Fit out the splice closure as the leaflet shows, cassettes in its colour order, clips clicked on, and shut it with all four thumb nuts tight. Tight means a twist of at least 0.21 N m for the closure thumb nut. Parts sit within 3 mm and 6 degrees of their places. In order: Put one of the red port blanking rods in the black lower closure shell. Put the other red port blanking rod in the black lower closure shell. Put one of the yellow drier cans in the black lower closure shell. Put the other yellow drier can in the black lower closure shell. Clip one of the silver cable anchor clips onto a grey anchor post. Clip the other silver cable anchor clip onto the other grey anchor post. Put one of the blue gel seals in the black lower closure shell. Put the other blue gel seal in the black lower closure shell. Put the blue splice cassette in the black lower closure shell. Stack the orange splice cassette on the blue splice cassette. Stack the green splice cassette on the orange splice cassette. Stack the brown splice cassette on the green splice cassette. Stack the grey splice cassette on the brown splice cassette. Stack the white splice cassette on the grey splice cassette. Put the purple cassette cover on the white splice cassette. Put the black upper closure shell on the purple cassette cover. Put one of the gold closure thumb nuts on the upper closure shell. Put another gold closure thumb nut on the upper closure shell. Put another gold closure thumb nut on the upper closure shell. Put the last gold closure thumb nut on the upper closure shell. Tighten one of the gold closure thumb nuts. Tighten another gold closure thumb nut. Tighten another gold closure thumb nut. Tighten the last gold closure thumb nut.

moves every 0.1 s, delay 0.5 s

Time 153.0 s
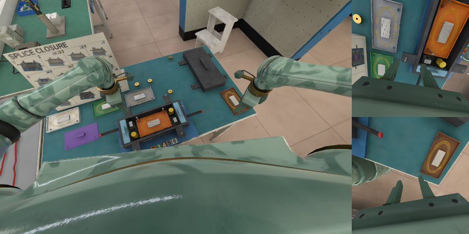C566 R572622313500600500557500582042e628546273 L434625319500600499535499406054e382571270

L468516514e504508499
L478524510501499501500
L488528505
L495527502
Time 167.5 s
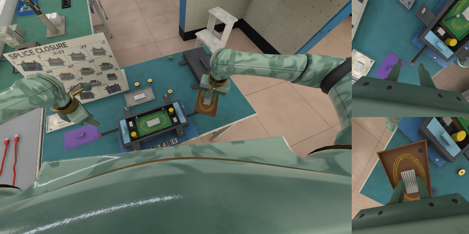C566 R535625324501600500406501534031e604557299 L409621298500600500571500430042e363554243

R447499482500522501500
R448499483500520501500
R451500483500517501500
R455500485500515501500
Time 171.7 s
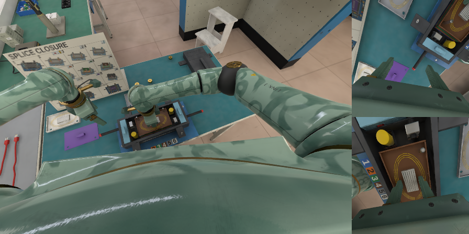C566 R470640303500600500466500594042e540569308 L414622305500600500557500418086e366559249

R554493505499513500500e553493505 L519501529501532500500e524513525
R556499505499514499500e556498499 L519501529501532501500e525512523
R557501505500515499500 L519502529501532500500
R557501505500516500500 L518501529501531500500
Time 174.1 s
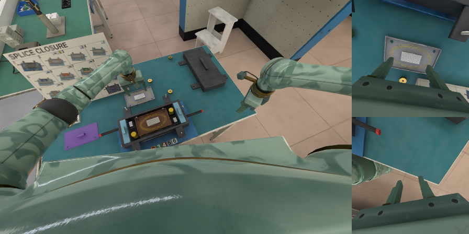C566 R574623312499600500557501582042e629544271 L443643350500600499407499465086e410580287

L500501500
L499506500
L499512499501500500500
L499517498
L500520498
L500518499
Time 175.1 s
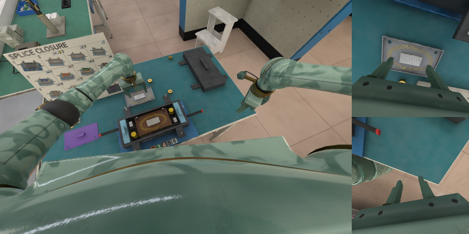C566 R574623312499600500557500582042e629543271 L443648350500600500407500464086e411582286

hold
L500499500500500500460
L500499500500500500460
L500499500500500500460
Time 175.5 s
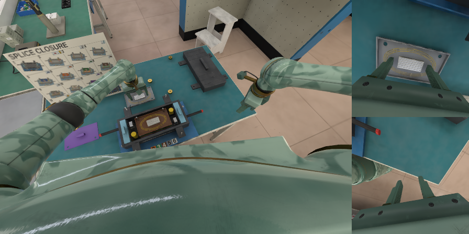C566 R574623312499600500557500582042e629543271 L443654350500600500407500464086e414583285

L500500499500500500490
L500499499500500500490
L500499500500500500490
hold
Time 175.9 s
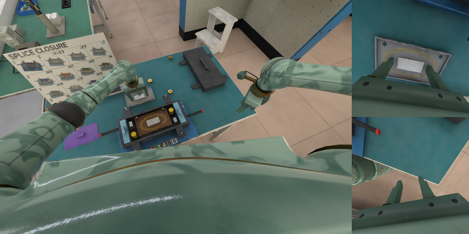C566 R574623312499600500557500582042e629543271 L443655350500600500407500464071e414583285

hold
hold
hold
hold
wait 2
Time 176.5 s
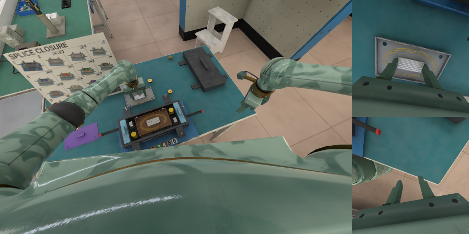C566 R574623312499600500557500582042e629543271 L443654350500600500407500464063e414583286

L500499499
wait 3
L500489499
L500478499
L499469499
L499463499500499500500
L501458498500494499500
L502457497499488499500
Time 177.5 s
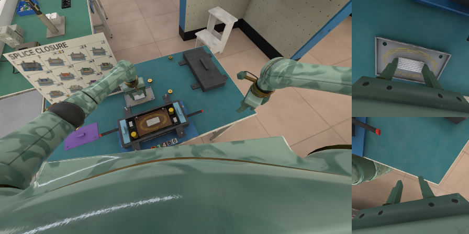C566 R574623312499600500557500582042e629543271 L443654350500600500407500464063e414583285

L503464493499479500500
L506473489499471500500
L508483485499467500500
L510488483499466499500
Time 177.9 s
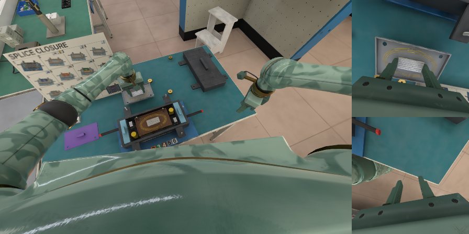C566 R574623312499600500557500582042e629543271 L443642349500600501407500464063e409580286

L510493482499465499500
L510496481499465499500
L510498482498466500500
L510499482499466500500
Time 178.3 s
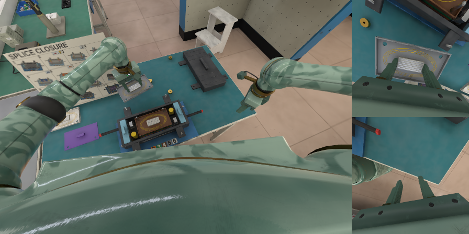C566 R574623312499600500557500582042e629543271 L444627347500600501421501439063e404576286

L510500483499466500500
L510500484499466499500e497501497
L509499484499466499500e498501498
L509500483499467500500
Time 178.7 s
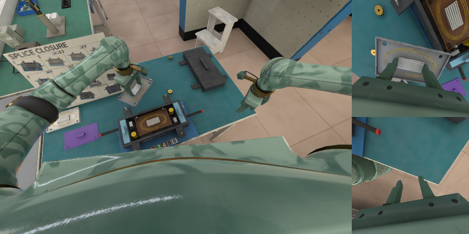C566 R574623312499600500557500582042e629543271 L449624340500600501460501408063e400574285

L509500484499467500500
L510499484500466500500
L510499484500466500500
L509499483499466499500
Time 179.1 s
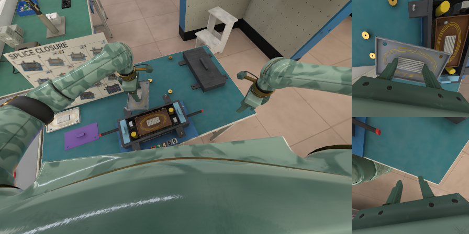C566 R574623312499600500557500582042e629543271 L452624333500600500503500400063e399574285

L509500483499466499500
L510500483499467500500e500501500
L510499483500467500500
L511499482500466500500
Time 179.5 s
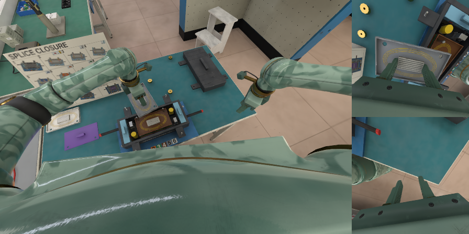C566 R574623312499600500557500582042e629543271 L457624326500600500556500417063e397573284

L511500481499466499500
L511501480499466499500
L512504479500468500500
L512507479500470500500e506507499
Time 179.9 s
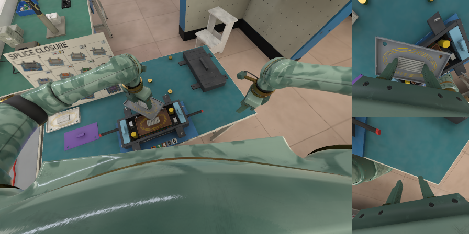C566 R574623312499600500557500582042e629543271 L461624319500600500589500455063e397572284

L509510484499479500500
L506512490499489499500
L503508495
hold
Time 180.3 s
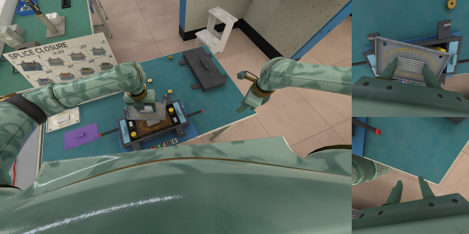C566 R574623312499600500557500582042e629543271 L465624311501600500600499503063e397571285

hold
hold
hold
L499501500
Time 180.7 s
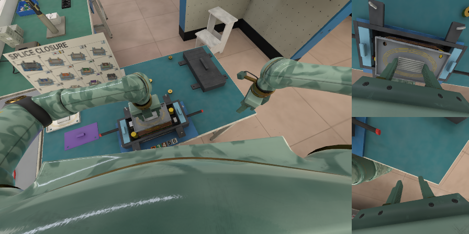C566 R574623312499600500557500582042e629543271 L469628304501600500594499534063e399574284

L499503500
L500505500
L500506500
L500507500
L500507500
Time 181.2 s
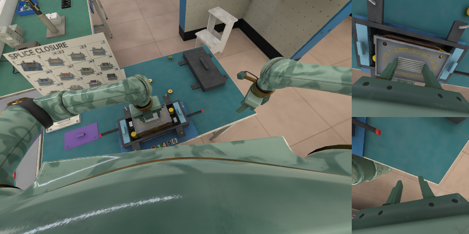C566 R574623312499600500557500582042e629543271 L469629304501600500594499534063e399575284

L500507500
L500508500
L500511499
L500513499501500500500
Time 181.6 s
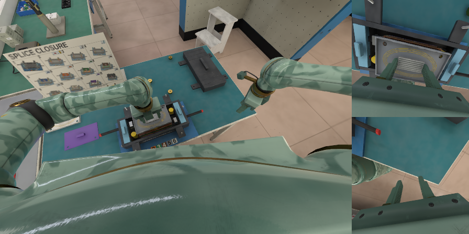C566 R574623312499600500557500582042e629543271 L469632304501600500594499534063e399576283

L499510500
L500505500
hold
hold
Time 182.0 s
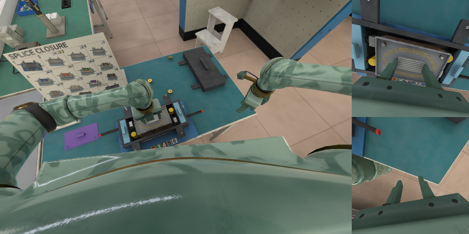C566 R574623312499600500557500582042e629543271 L469635304501600500594499534063e400578282

L500500500
hold
L500500500500500500511
hold
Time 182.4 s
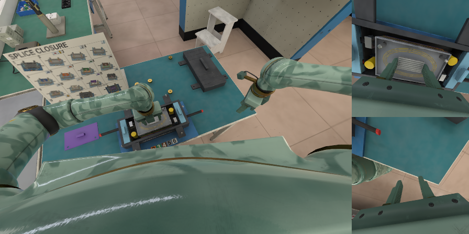C566 R574623312499600500557500582042e629543271 L469639304500600500594500534063e400580281

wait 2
L500498499
L499490499500499500500
L497481500500498500500
L491474501500496500500
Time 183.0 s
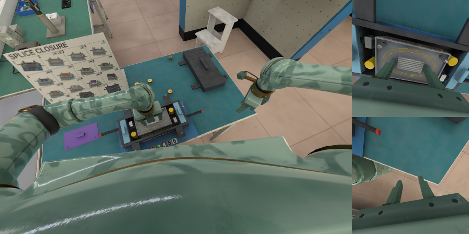C566 R574623312499600500557500582042e629543271 L469639304500600500594500534074e401580281

L483472501500493500500
L469478502500490500500
L456487503500488500480
L449494503500486500500e463488471
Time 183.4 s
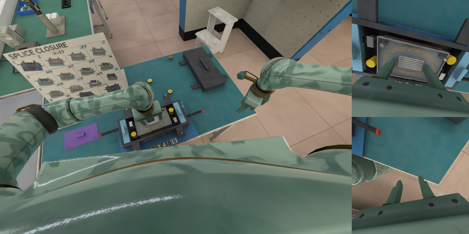C566 R574623312499600500557500582042e629543271 L469636304501600500594500535074e400579281

L446498503500484500500e465489467
L446500503499483500500
L447500503499482500500
L448500503500482500500
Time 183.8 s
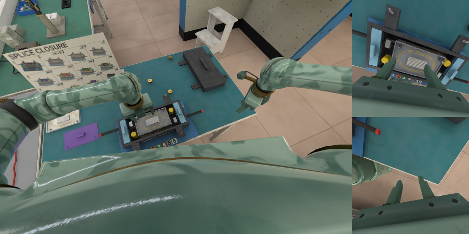C566 R574623312499600500557501582042e629543271 L459626305501600500589499546073e392572281

L448500504500482501500
L449500503500482501500
L451500503500482500500
L451500503500482500500
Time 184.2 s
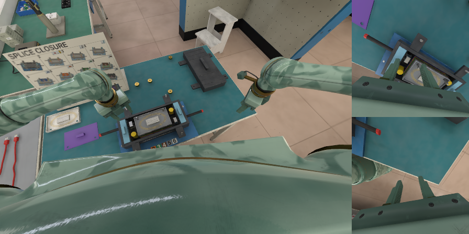C566 R574623312499600500557500582042e629543271 L436625306501600500575499566054e377566268

L452500504500482500500
L451500503500482500500
L451499503500481500500
L451499503500482501500
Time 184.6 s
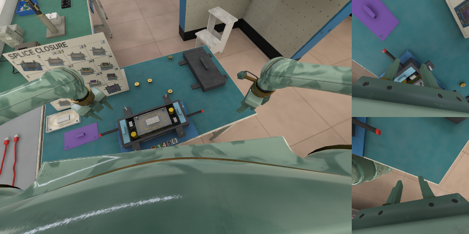C566 R574623312499600500557500582042e629543271 L414625308501600500555499583054e368559255

L450500503500482501500
L449500504500482500500
L447500503500482500500
L447500503500482501500
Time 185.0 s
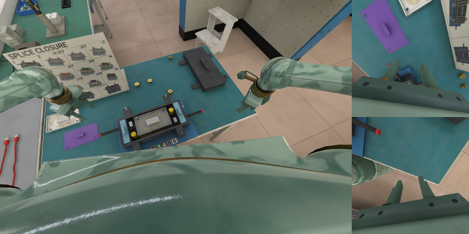C566 R574623312499600500557500582042e629543271 L394625309501600500531500595054e363553247

L447500503500483501500
L449502504501484501500
L453507504501486501500
L463516503500489501500
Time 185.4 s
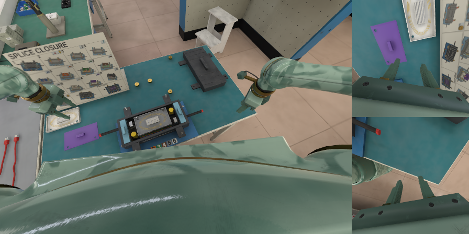C566 R574623312499600500557500582042e629543271 L372625311501600500504500600054e362549243

L475524502500491501500
L486528501500492501500
L494528500500494501500
L499524501500497501500
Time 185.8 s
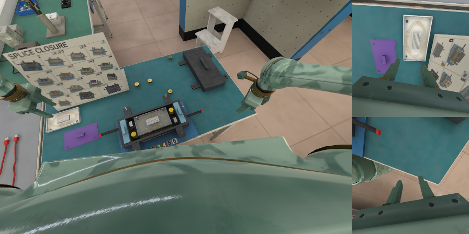C566 R574623312499600500557500582042e629543271 L350626313501600500479500598054e362550244

L501518501
L501510500500499500500
hold
hold
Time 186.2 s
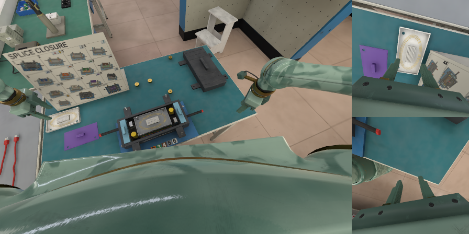C566 R574623312499600500557500582042e629543271 L341635313501600500467500595054e365556250

hold
hold
L500506499
L500512499500501501500
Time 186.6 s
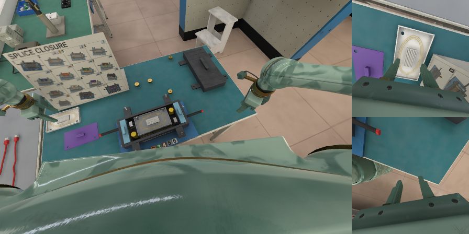C566 R574623312499600500557500582042e629543271 L340643314501600500464500593054e367560253

L501517500
L501519500
L501518499
L501513499
L500508500
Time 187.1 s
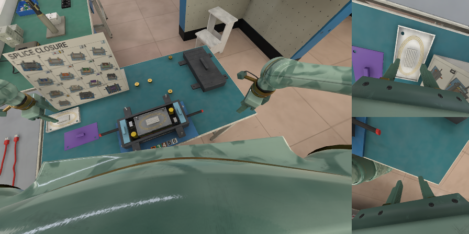C566 R574623312499600500557500582042e629543271 L340645313501600500464500593054e368560253

L500504500
L500502500
hold
hold
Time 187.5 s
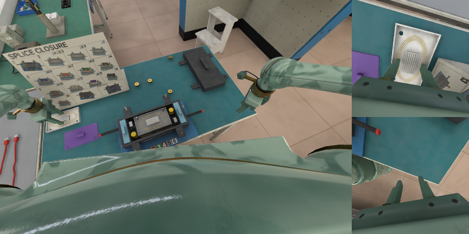C566 R574623312499600500557500582042e629543271 L341652313500600500465500594054e370565256

L500499500500500500460
L500499500500500500460
L500499500501500500467
hold
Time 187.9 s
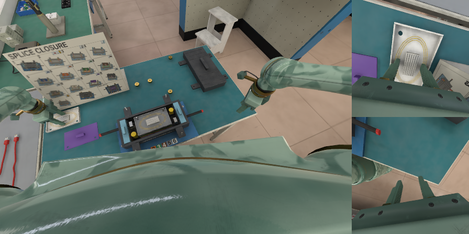C566 R574623312499600500557500582042e629543271 L341654313500600500465500594054e371566257

hold
hold
L500490499
L500478499
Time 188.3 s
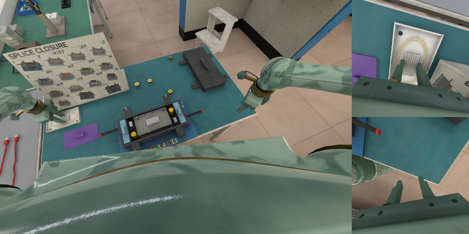C566 R574623312499600500557500582042e629543271 L341654313500600500465500594031e372566257

L500467499
L502461500500501500500
L505454500499505500500
L510450500499510499500
